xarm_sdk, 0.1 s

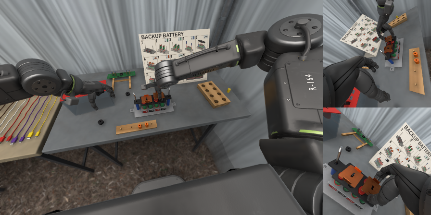R 514 -74 110, -1 0 -100, 100 0 -1, 41, tips 12 12 104, 20 65 105, 5 65 105, -9 34 51, -18 34 46. L 464 160 157, 0 0 -100, -71 71 0, 68, tips 12 1 104, 20 -80 106, 5 -80 105, -9 -34 55, -18 -33 50. Base. Camera 127 -14 508, 59 -12 -80, -19 -98 0
right.set_servo_cartesian([513.9, -74.0, 110.4, -179.5, 0.2, 90.0])
right.set_gripper_position(428)
right.move_thumb(12.4, 12.0, 104.1)
right.move_index(19.7, 65.0, 105.3)
right.move_middle(4.9, 65.3, 105.5)
right.move_ring(-8.7, 34.5, 50.8)
right.move_little(-18.3, 33.8, 45.9)
left.set_servo_cartesian([464.4, 159.6, 156.8, -180.0, -0.2, -135.1])
left.set_gripper_position(722)
left.move_thumb(12.4, 1.4, 104.3)
left.move_index(20.2, -79.7, 105.6)
left.move_middle(5.1, -79.7, 105.3)
left.move_ring(-8.6, -34.0, 55.4)
left.move_little(-18.1, -32.6, 49.9)
base.move(0.0, 0.0, 0.0)

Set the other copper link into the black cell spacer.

right.set_servo_cartesian([515.1, -73.9, 106.8, -180.0, 1.7, 90.0])
right.set_gripper_position(270)
right.move_thumb(12.6, 17.3, 103.5)
right.move_index(19.3, 61.9, 104.9)
right.move_middle(4.9, 63.3, 104.6)
right.move_ring(-8.9, 34.7, 50.8)
right.move_little(-18.0, 33.8, 45.8)
left.set_servo_cartesian([464.3, 159.8, 156.8, -180.0, -0.2, -135.1])
left.set_gripper_position(718)
left.move_thumb(12.3, 1.2, 104.4)
left.move_index(20.1, -79.1, 105.6)
left.move_middle(5.1, -79.9, 105.3)
left.move_ring(-8.6, -34.0, 54.8)
left.move_little(-17.5, -32.7, 49.2)
base.move(0.1, 0.0, 0.0)
